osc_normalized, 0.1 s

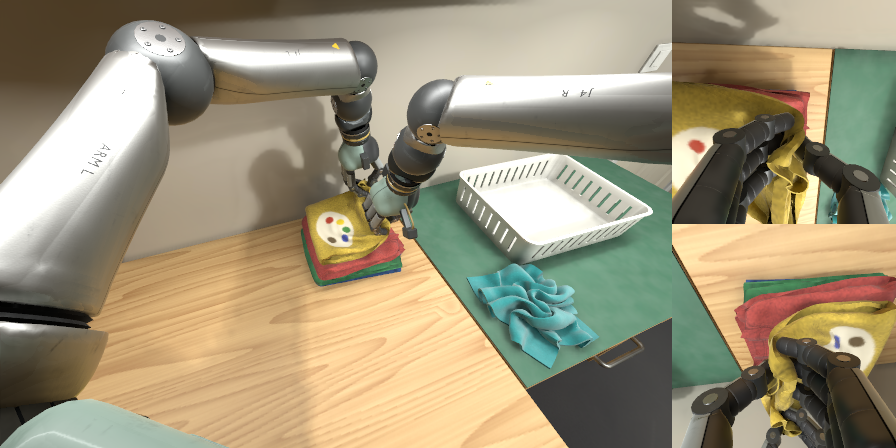R 600 50 161, 27 17 -95, -53 85 1, 4, tips 0 -14 144, 23 2 145, 0 8 148, -23 3 145. L 709 117 161, 16 -13 -98, 52 -83 19, 4, tips 0 16 144, 23 0 146, 0 -5 147, -23 1 145. Base. Head 16 45. Camera 135 23 611, 68 19 -71, 27 -96 0

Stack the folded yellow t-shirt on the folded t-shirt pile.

[0.015, -0.018, -0.030, 0.000, 0.000, 0.000, 1.00, 0.000, 0.000, 0.000, 0.000, 0.000, 0.000, 0.000, 0.000, 0.000, 0.000, 0.000, 0.000, 0.018, -0.024, -0.037, 0.000, 0.006, 0.000, 1.00, 0.000, 0.000, 0.000, 0.000, 0.000, 0.000, 0.000, 0.000, 0.000, 0.000, 0.000, 0.000, 0.000, 0.000, 0.000, 0.000, 0.000]
